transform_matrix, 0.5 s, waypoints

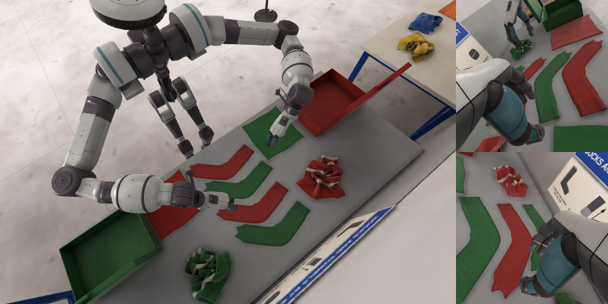R 722 -155 996, 0 0 -100, 67 74 0, 55, tips 21 20 153, 30 95 155, 6 96 154. L 623 247 1018, -2 -9 -100, -38 92 -7, 55, tips 22 -20 153, 30 -96 155, 6 -96 154. Base. Camera 948 -192 1988, -38 20 -90, 59 80 -7
right matrix: -0.744 0.668 0.000 0.722 0.668 0.744 -0.002 -0.155 -0.002 -0.001 -1.000 0.996; gripper: 0.055; thumb: 0.021 0.020 0.153; index: 0.030 0.095 0.155; middle: 0.006 0.096 0.154
left matrix: -0.925 -0.379 -0.018 0.623 -0.377 0.922 -0.086 0.247 0.049 -0.073 -0.996 1.018; gripper: 0.055; thumb: 0.022 -0.020 0.153; index: 0.030 -0.096 0.155; middle: 0.006 -0.096 0.154
base: 0.000 0.000 0.000

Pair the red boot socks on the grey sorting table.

right matrix: -0.744 0.668 0.000 0.723 0.668 0.744 -0.002 -0.153 -0.001 -0.001 -1.000 0.994; thumb: 0.022 0.019 0.153; middle: 0.006 0.095 0.155
left matrix: -0.955 -0.298 0.004 0.663 -0.298 0.955 0.003 0.216 -0.005 0.001 -1.000 1.023; gripper: 0.056; thumb: 0.022 -0.019 0.153; index: 0.030 -0.095 0.155
